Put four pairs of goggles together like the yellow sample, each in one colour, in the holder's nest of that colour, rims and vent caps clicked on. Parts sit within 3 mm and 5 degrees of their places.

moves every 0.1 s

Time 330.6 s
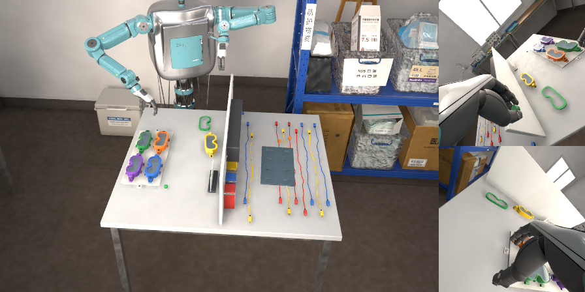C537 R397844797500600500590500457078t515500625i522593626m504593626e320770845 L499793831501600500497500600011t516467624i521441625m504440625e566735883

L497540502
L500539501t500494499i500502500e499523494
L500539500e499522495
L501538500e499524497
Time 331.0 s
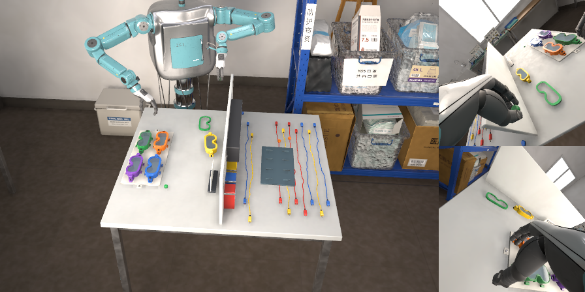C537 R397844798500600500590500457078t515500625i522593626m504593626e320770845 L498810831500600501496499600012t516468625i521440626m504440625e565745879

L501538500t500494498m500503499e498524497
L500538501e498523497
L500539500e496524497
L500538500e496524498
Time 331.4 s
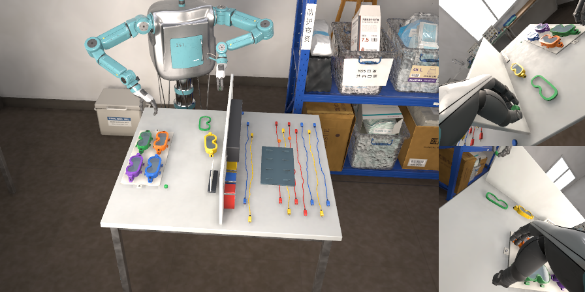C537 R397844798500600500590500457078t515500625i522593626m504593626e320770845 L498826831500600501496499600012t516467624i521440626m504440626e563755878

L500538500e496524499
L500538501e495523499
L500535500e495521499
L500529500e495517499
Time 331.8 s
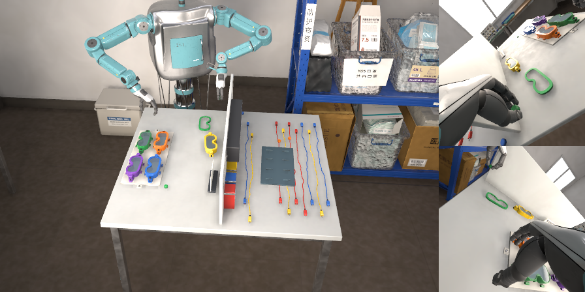C537 R397844798500600500590500457078t515500625i522593626m504593626e320770845 L498841831500600501496499600012t516467624i521440626m504440626e561764877

L500520500e497512500
L500509500e498505500
hold
hold
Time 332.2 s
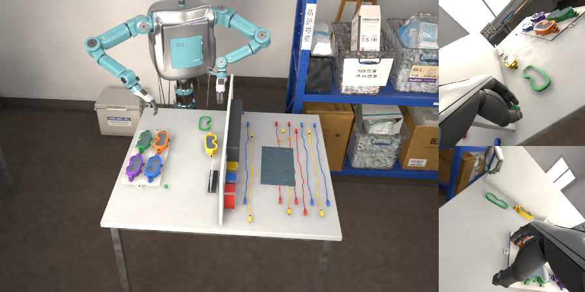C537 R397844798500600500590500457078t515500625i522593626m504593626e320770845 L498846831500600501496499600012t516467624i521440626m504440626e560767877

hold
B499499497
B496497486
B492495470
B488493455
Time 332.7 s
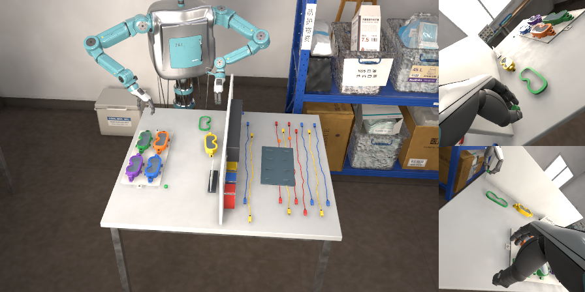C537 R391844800500600500589500453078t515500625i522593626m504593626e316770852 L493847830500600501500499600012t516467624i521440626m504440626e557767873

B485491444
B483489436
B482488431
B481489429
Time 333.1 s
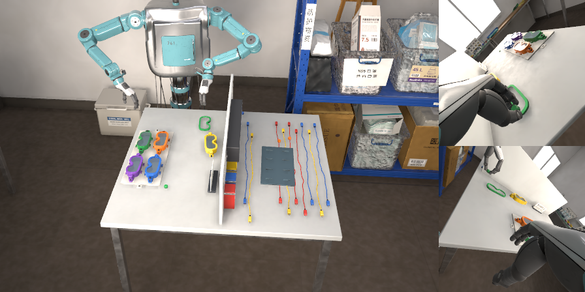C537 R365844817500600500578500438078t515500625i522593626m504593626e301770881 L471846826500600501519499598012t516467624i521440626m504440626e542767857

Lt500495499i499503499 B482490432
B483490439
B486491449
B490494461
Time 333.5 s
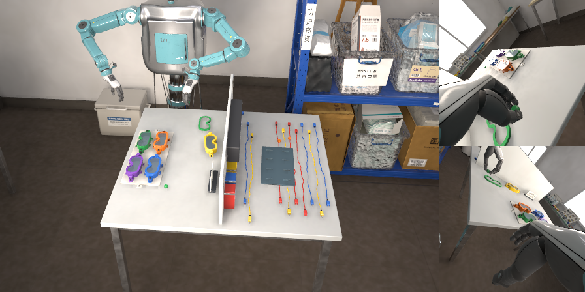C537 R343844838500600500565500424078t515500625i522593626m504593626e292770913 L449846828501600501537499593012t515468625i521441625m504440626e525767844

B494496476
B498499490
B501501492
B503502483
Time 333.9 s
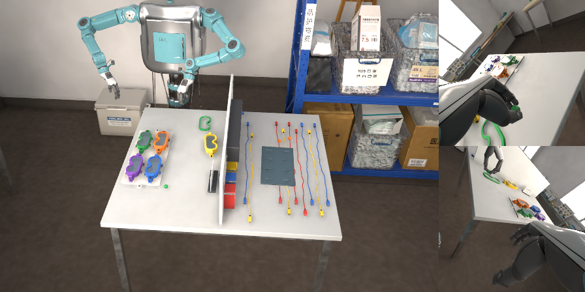C537 R338844844500600500561500421078t515500625i522593626m504593626e292770921 L443846828500600500541499591012t515468625i521441625m504440626e520767841

B505503470
B506504458
L500500500 B507505447
B508505439
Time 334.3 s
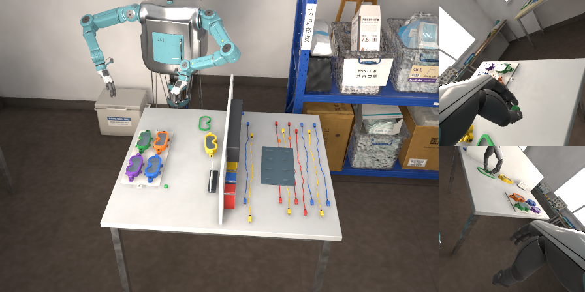C537 R331844852500600500551500414078t515500625i522593626m504593626e294770934 L433846824500600500552499585012t515468625i521441625m504440626e511767827

B509506432
B510507427
B511507424
B511507423
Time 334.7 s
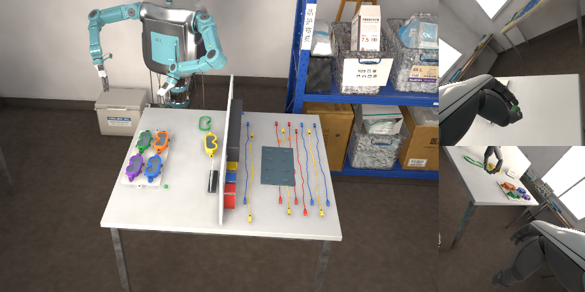C537 R320844869500600500532500405078t515500625i522593626m504593626e301770958 L414846820501600500569499572012t515468625i521441625m504440626e490767806

B511507424
B510507427
B509506432
B508505439
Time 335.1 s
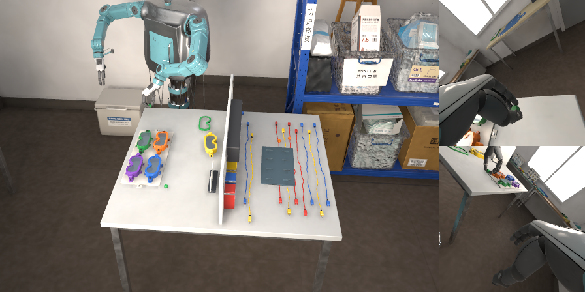C537 R312844889500600500510500400078t515500625i522593626m504593626e314770980 L393846820501600500583499555012t515468625i521441625m504440626e465767790

B508505448
B506504457
B504503468
B503502480
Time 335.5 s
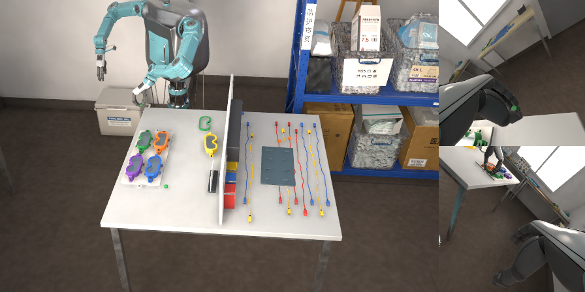C537 R310844902500600500496500400078t515500625i522593626m504593626e324770991 L381846822501600500590499543012t515468625i521441625m504440626e447767783

hold
hold
hold
hold
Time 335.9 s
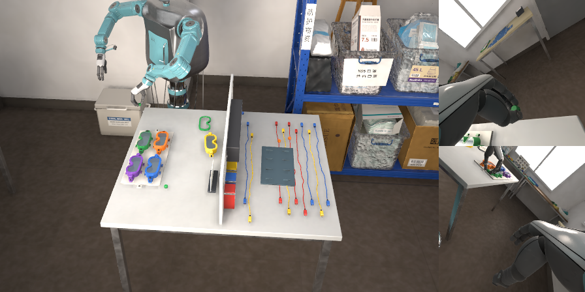C537 R310844903500600500495500400078t515500625i522593626m504593626e325770992 L380846822501600500591499542012t515468625i521441625m504440626e446767782

hold
hold
hold
Le511513502
Le521526505
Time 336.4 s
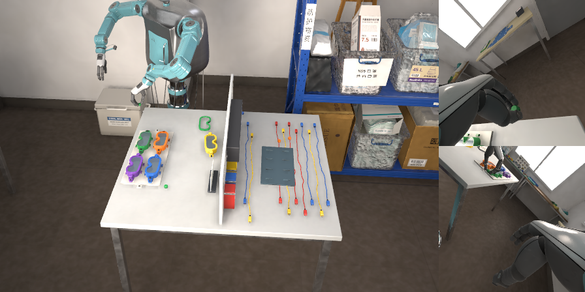C537 R310844903500600500495500400078t515500625i522593626m504593626e325770992 L379846822501600500591499542012t515468625i521441625m504440626e447769782

Le525531508
L500500500e523531511
Le522530513
Le521530515
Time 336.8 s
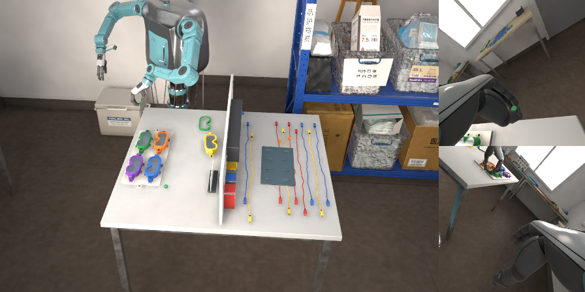C537 R310844903500600500495500400078t515500625i522593626m504593626e325770992 L379846822501600500591499542012t515468625i521441625m504440626e457782787

Le520529517
Le518529519
Le517528521
Le515528523
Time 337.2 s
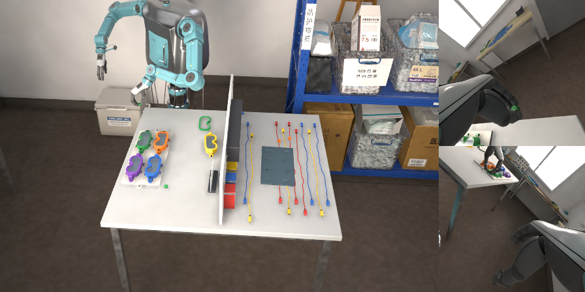C537 R310844903500600500495500400078t515500625i522593626m504593626e325770992 L380846822501600500591499542012t515468625i521441625m504440626e464794794

Le514528526
Le513528529
Le511528533
Le509528536
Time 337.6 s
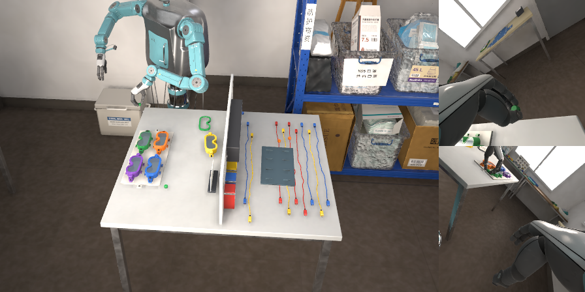C537 R310844903500600500495500400078t515500625i522593626m504593626e325770992 L379846822501600500591499542012t515468625i521441625m504440626e470805806

Le507527539
Lt499493498i500504498m501504498e504525542
Lt499494498e501523545
Lt499493498e498521548
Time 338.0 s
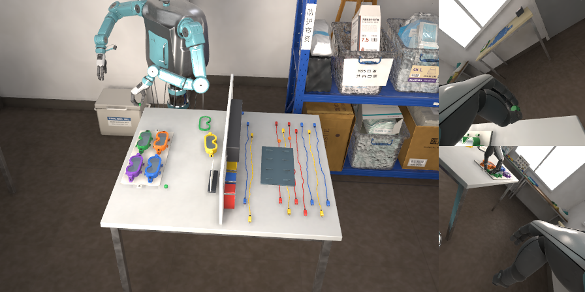C537 R310844903500600500495500400078t515500625i522593626m504593626e325770992 L379846822501600500591499542012t515468625i521441625m504441625e472815823

Lt500493498i500502499e495518549
Lt501492498e495511534
Lt501491498i500503500
Li500504499
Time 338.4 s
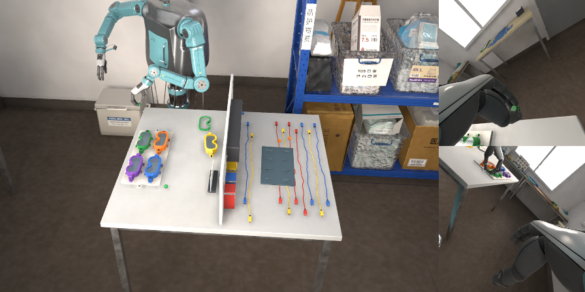C537 R310844903500600500495500400078t515500625i522593626m504593626e325770992 L380846822501600500591499542012t515468624i521441625m505440625e470820837

Lm500505498
Lt500493498i500503499
Lt500494499i500502500m500504499
L503501493500503500500
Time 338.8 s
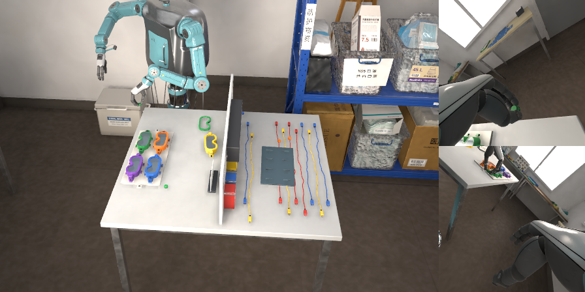C537 R310844903500600500495500400078t515500625i522593626m504593626e325770992 L379846822501600500591499542012t515468625i521441625m504440625e470820837

L506502483500508500500i499502499
L511503470500514500500t501494498m500504498
L515504460500519500500
L519505452500522501500
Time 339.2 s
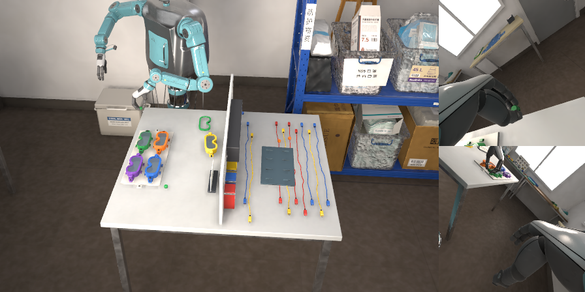C537 R310844903500600500495500400078t515500625i522593626m504593626e325770992 L384848811501600500597499525012t515468625i521441625m504441625e477815825

L520505448501523501500t500493498i500503499
L520504447501524500500t500492498i500504499e514469460
L520504447501524500500m500504498e506473466
L519506451500523501500
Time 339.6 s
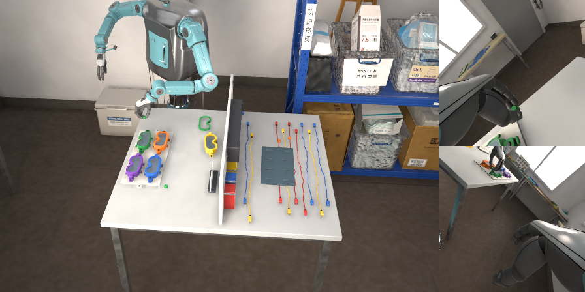C537 R310844903500600500495500400078t515500625i522593626m504593626e325770992 L392850790501600500600499491012t515468625i521441625m504441625e483803808

L517508456500521501500t500492498
L512511468500516501500
L507514482500509501500
L503513493500504500500
